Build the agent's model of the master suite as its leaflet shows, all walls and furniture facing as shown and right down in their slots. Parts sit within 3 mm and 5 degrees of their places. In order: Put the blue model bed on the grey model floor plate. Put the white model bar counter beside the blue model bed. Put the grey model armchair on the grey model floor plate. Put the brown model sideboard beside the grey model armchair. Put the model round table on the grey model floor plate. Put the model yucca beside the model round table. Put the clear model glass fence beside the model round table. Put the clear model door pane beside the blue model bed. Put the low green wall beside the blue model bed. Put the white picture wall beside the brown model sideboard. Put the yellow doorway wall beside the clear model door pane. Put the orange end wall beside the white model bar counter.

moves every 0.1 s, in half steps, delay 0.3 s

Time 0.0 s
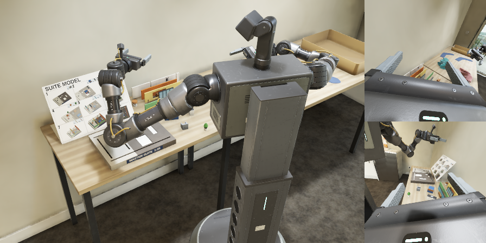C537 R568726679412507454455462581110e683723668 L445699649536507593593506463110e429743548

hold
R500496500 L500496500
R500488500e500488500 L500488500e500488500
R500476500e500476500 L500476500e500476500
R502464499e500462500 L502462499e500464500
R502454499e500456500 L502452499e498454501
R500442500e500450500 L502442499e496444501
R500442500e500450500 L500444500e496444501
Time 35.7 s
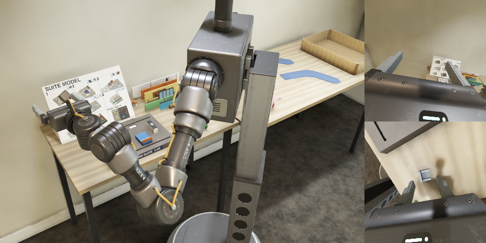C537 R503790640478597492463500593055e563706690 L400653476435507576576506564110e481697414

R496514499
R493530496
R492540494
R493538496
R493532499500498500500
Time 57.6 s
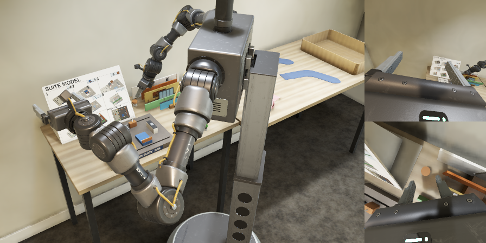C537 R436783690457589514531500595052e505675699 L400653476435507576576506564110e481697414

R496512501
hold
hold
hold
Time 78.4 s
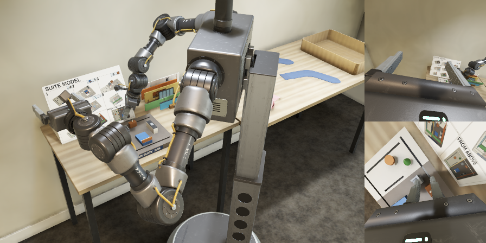C537 R425778632462592494483500599026e477678678 L400653476436507576576506564110e481697414

R588498579499484501500
R586498578499484501500
R586498578499484501500e596474548
R588496579500484503500e603472544
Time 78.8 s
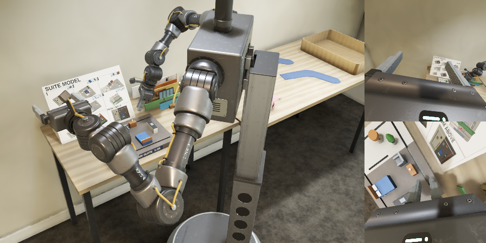C537 R442778647462592489474500596022e495675694 L400653476436507576576506564110e481697414

R585496576500484503500e613482537
R586496578500484500500e615486530
R588498579499486501500e606482521
R586498578499486501500e595474516
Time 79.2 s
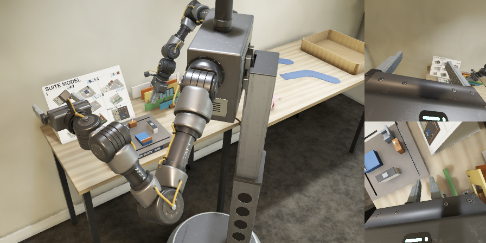C537 R459777663462591485463500593022e515670705 L400653476436507576576506564110e481697414

R588498579499486501500e589472510
R585498576499488501500e583480504
R582506574500490500500e574486500
R574514568500490500500e552492499
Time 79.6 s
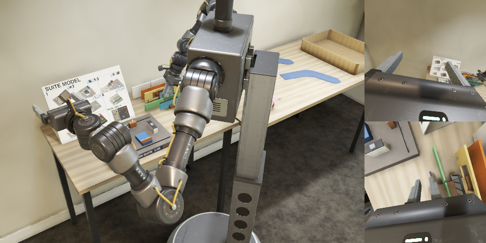C537 R476777679463591481454500589022e536666710 L400653476436507576576506564110e481697414

R554524551500490500500
R534534534499492501500
R511534514499494501500
R500528503
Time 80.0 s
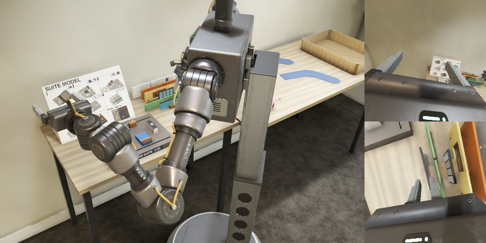C537 R491778693464591478447500585022e551663710 L400653476436507576576506564110e481697414

R494516497
R497510497
R499504499
R499502499
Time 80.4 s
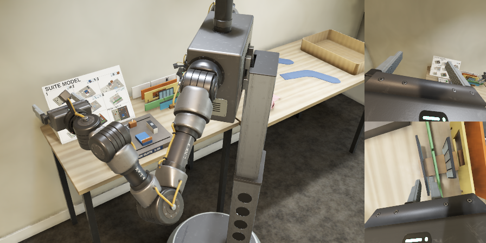C537 R493784696464590476444500583022e549665710 L400653476435507576576506564110e481697414

hold
hold
hold
R493512496
R489526492
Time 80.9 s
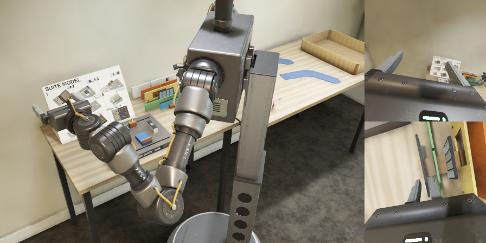C537 R493785695464590476445500583022e548666710 L400653476435507576576506564110e481697414

R483536489
R486536492
R487530493
R493522493
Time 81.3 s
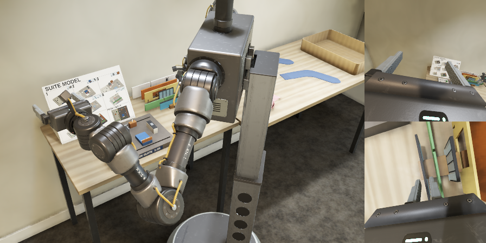C537 R492788694464590476444500583022e546668709 L400653476435507576576506564110e481697414

R496512496
R497508497
hold
hold
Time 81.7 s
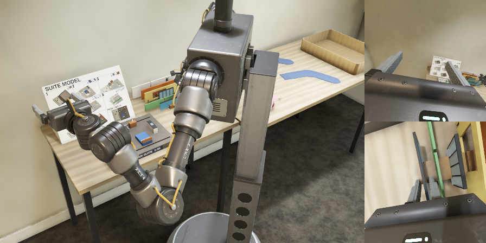C537 R489794693464590476444500583022e541673708 L400653476435507576576506564110e481697414

hold
R500500500501500499478
hold
R500500500500500500500
hold
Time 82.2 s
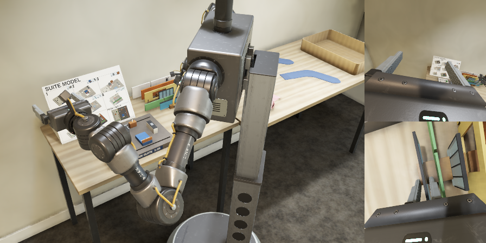C537 R489795693464590476444500583022e540674708 L400653476435507576576506564110e481697414

hold
hold
hold
hold
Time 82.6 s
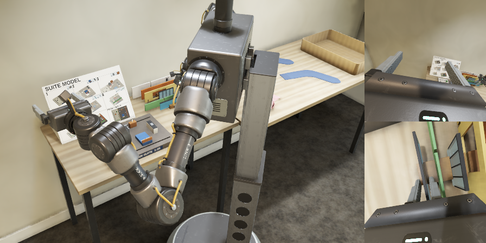C537 R489795693464590476444500583022e540674708 L400653476435507576576506564110e481697414

hold
hold
hold
hold
hold
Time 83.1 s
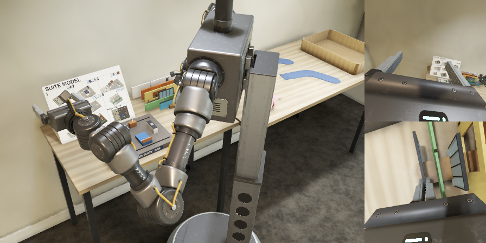C537 R489795693464590476444500583005e540674708 L400653476435507576576506564110e481697414

Re516506499
Re525512497
Re530514496
Re528514494
Re525514494
Re525516494
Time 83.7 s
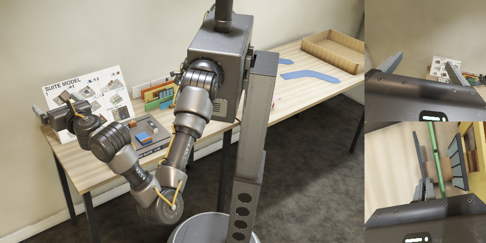C537 R489795693464590476445500583005e543675708 L400653476435507576576506564110e481697414

Re527516493
Re524516493
Re523516492
Re523518492
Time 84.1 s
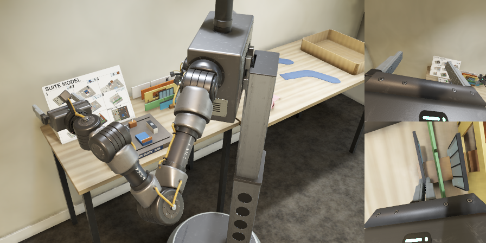C537 R489795693464590476444500583005e548678707 L400653476435507576576506564110e481697414

Re524520490
Re523520489
Re524522487
Re523524486
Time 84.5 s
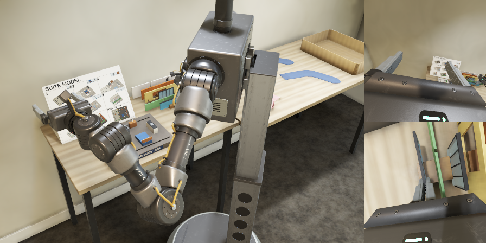C537 R489795693465590476444500583005e552682705 L400653476435507576576506564110e481697414

Re524526484
Re523528483
Re524532482
Re520534480
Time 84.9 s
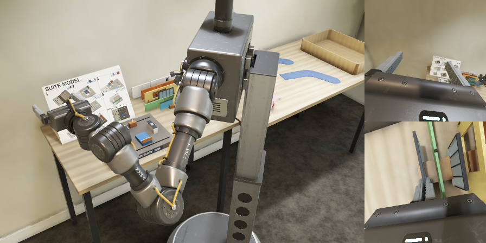C537 R489795693464590476444500583005e557686703 L400653476435507576576506564110e481697414

Re521538476
Re520540472
Re520544469
Re517546466
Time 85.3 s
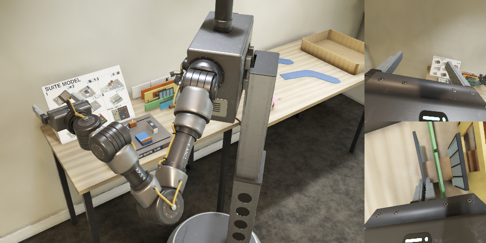C537 R489795693465590476444500583005e561692700 L400653476435507576576506564110e481697414

Re514548463
Re508550460
Re504550459
R499500501e500552458
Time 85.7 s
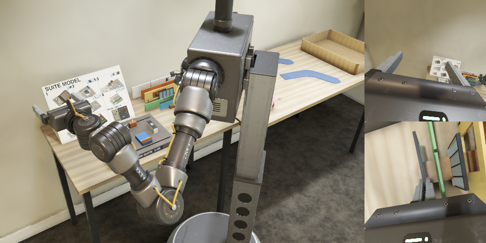C537 R489795693464590476445500583005e565701694 L400653476435507576576506564110e481697414

R500494500e499544462
R500478500e504512487
R497456500e514476517
R487430493500506500500e520456531
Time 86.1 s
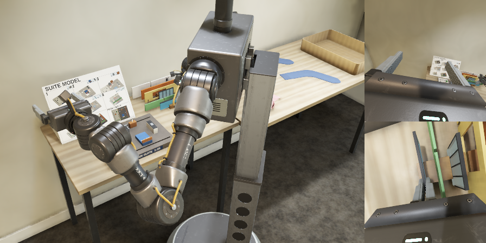C537 R489795693464590476444500583005e566710686 L400653476435507576576506564110e481697414

R473416479500512500500
R445422451500524500500
R417442428500532500500
R398468412499538501500e439536487
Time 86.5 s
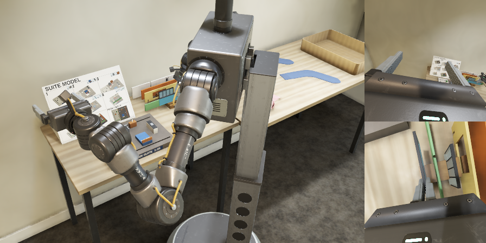C537 R488785692464590477447500585005e568709687 L400653476435507576576506564110e481697414

R391486408499540501500
R391496405499542501500
R391498405499544501500e394552462
R395498404500546500500e385546456
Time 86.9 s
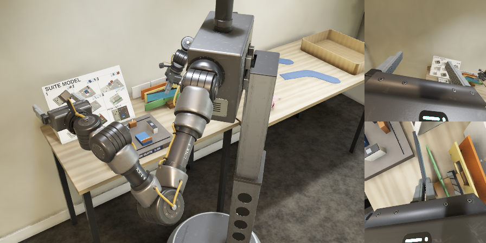C537 R472775678460591486466500594005e562711687 L400653476435507576576506564110e481697414

R398498398500550500500e374536453
R405498397500550500500e368526448
R407500393500552500500e359520435
R411500391500552500500
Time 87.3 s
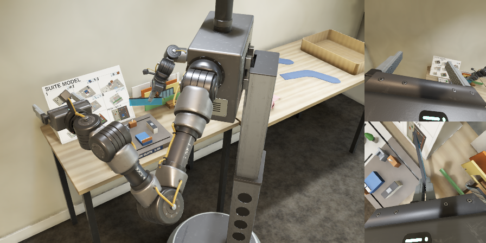C537 R451775659457590498496500600005e542721679 L400653476435507576576506564110e481697414

R417498391501550501500e374536363
R433496402501542501500e421548339
R450498417500534500500e456538360
R465502428499530499500e473518405
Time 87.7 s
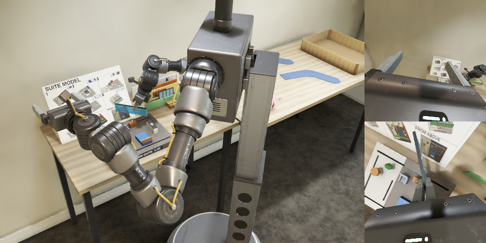C537 R433775638459590513531500595005e516726665 L400653476435507576576506564110e481697414

R458502418500534500500e458496438
R446502398500540500500
R439504383500540500500
R436506377499538501500
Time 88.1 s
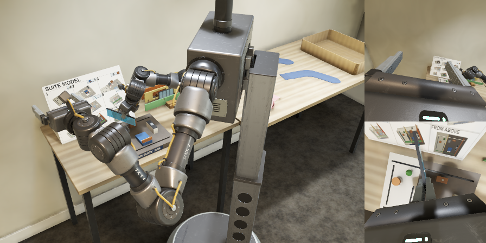C537 R423774621464590523552500585005e503732639 L400653476435507576576506564110e481697414

R443518387499532501500
R455530404499530501500
R469542432497524500500
R480548458497518500500
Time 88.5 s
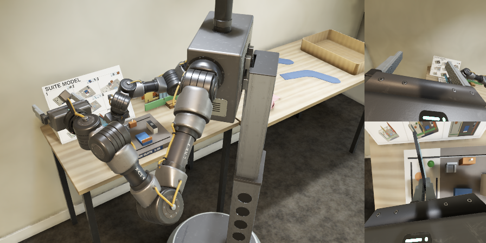C537 R411775598471590532573500568005e487725625 L400653476435507576576506564110e481697414

R489544477497510500500
R496536490
R500524497
R503516500
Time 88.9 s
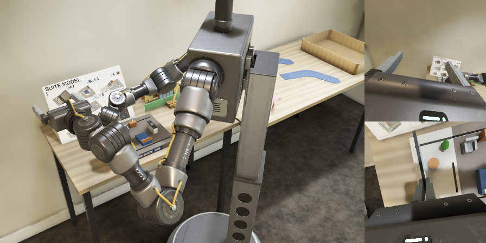C537 R405783585476590536583500556005e475715612 L400653476435507576576506564110e481697414

R501508501500500500500
hold
R500502500
hold
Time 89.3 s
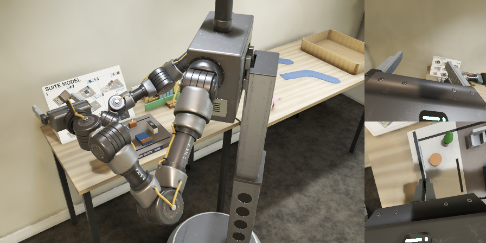C537 R405787585476590536583500556005e474713609 L400653476435507576576506564110e481697414

hold
hold
hold
hold
hold
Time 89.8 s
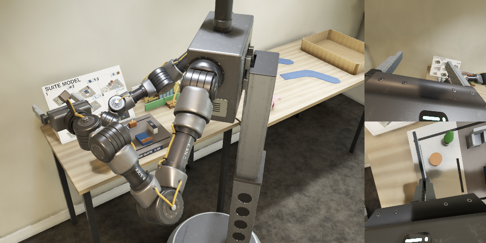C537 R405788584476590536583500556005e474713609 L400653476435507576576506564110e481697414

hold
R500498500497502497500
R500496500496502496500
R500500500
R500504500
R500508500
R500508500
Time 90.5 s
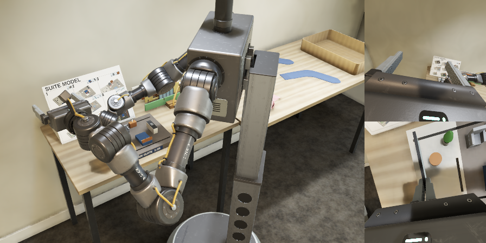C537 R405787584478591534584499555005e474713608 L400653476435507576576506564110e481697414

R499508501
R499506504497500500500
R499504504
R499506504500500500500
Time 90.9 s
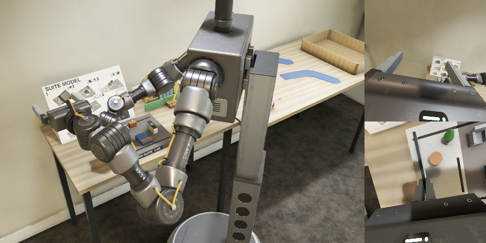C537 R405789584478591535583499555005e473712608 L400653476435507576576506564110e481697414

R500512503504500501500
R499514501
R500514503503500503500
R499512501
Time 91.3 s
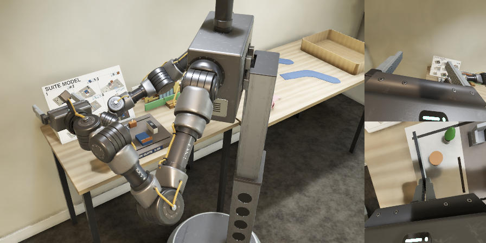C537 R405790585478591534583500555005e473712608 L400653476435507576576506564110e481697414

R500510503501500501500
hold
R500504503
hold
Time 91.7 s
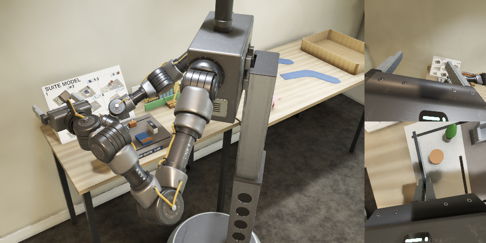C537 R405792584476590536583500555005e473712606 L400653476435507576576506564110e481697414

hold
hold
R500504503500500500510
hold
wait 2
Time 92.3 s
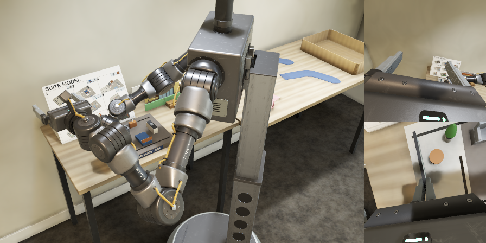C537 R405792584476590536583500555005e473712606 L400653476435507576576506564110e481697414

hold
hold
hold
hold
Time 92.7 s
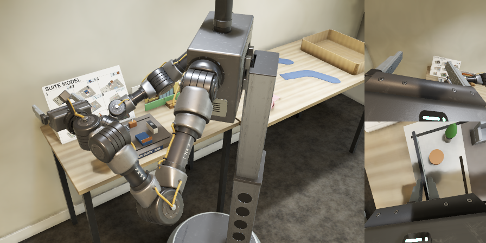C537 R404793585477590536583500555015e473712606 L400653476435507576576506564110e481697414

R500482500
R501460501
R504436510500494500500
R510426524499488499500
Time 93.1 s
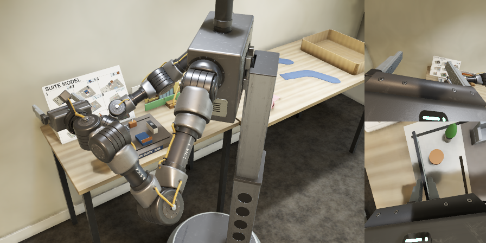C537 R405793585476590536583500555015e473712606 L400653476435507576576506564110e481697414

R524440564500480500500
R538462603500474500503
R548484627501470499500
R551490633501466499504
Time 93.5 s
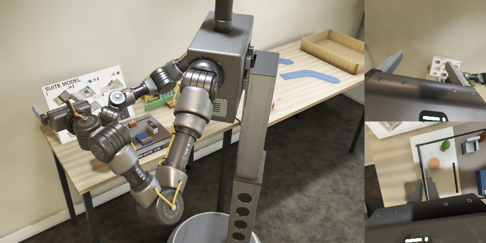C537 R406780587474590534580500560015e475715612 L400653476436507576576506564110e481697414

R554494633501462499500
R554496630501460499500
R552496629500458500500e589520595
R552494629500456500503e586506600
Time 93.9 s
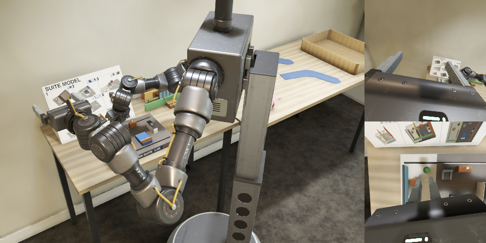C537 R414776611468590528566500575019e489725631 L400653476436507576576506564110e481697414

R555494629500454500500e588488613
R559494624500452500500e585468622
R567494620500452500500e593458622
R574494616500452500500e598452612
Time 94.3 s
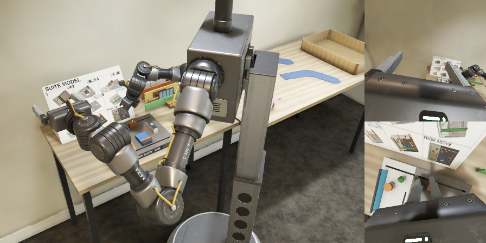C537 R424775636461590518541500591022e506730650 L400653476436507576576506564110e481697414

R581492612500452500500e603446600
R586494606499452499500e600442586
R589492603500454500500
R592494603500456500500
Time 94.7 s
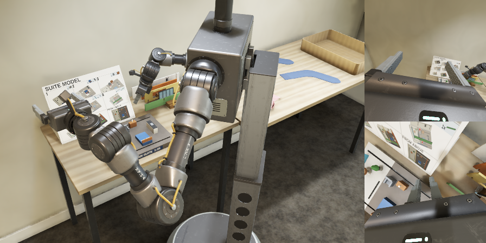C537 R437774660457590504510500600022e523723674 L400653476436507576576506564110e481697414

R593494602500458500500
R593492602499460499500
R592492600500462500500
R588494596500466500500e548436531
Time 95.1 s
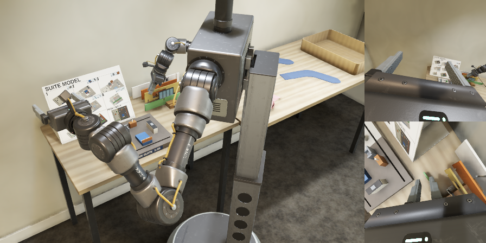C537 R455773680458590491479500598022e543710690 L400653476436507576576506564110e481697414

R578500586500472500500
R564508572499476499500
R538526547500482500500
R513538521500486500500
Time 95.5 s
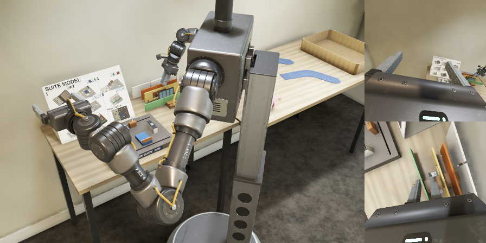C537 R472771700462590481455500589022e555696699 L400653476436507576576506564110e481697414

R496538501
R492528497
R493518496
R496510496
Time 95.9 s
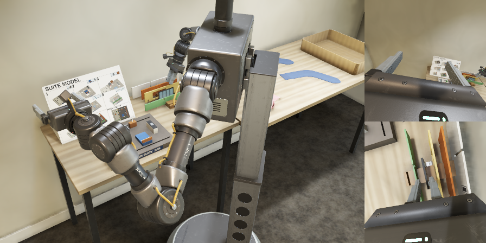C537 R479777708464590476445500583022e556692700 L400653476435507576576506564110e481697414

hold
hold
hold
R496516496
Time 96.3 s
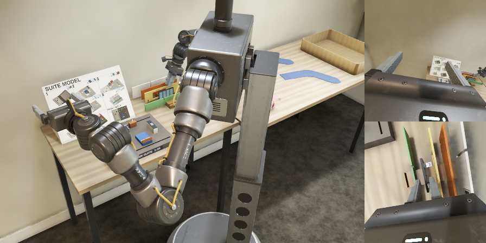C537 R477780708465590476445500583022e553695699 L400653476435507576576506564110e481697414

R490530493
R486542489
R482540490
R486534492
R490524493
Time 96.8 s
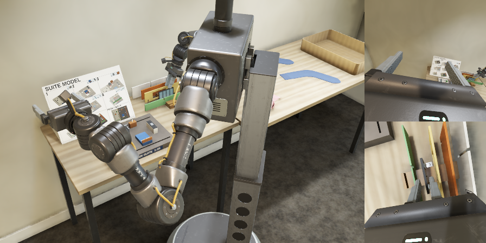C537 R477783707465590476445500583022e552697698 L400653476435507576576506564110e481697414

R496516496
R497510497
hold
hold
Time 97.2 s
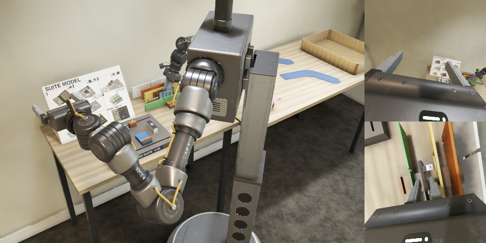C537 R474789705465590476445500583022e548701696 L400653476435507576576506564110e481697414

hold
R500500500500500500478
hold
hold
hold
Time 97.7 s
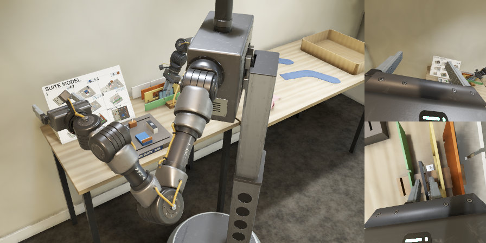C537 R473791705465591476445500583022e547702695 L400653476435507576576506564110e481697414

hold
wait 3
R500480500
R499458499
R496434493500504500500e527476513
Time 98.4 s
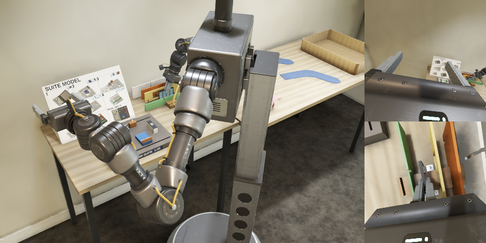C537 R473791705465591476445500583005e547702695 L400653476435507576576506564110e481697414

R490420476500512500500e534478511
R475424446500526500500
R459438414500536500500
R446462390499542501500
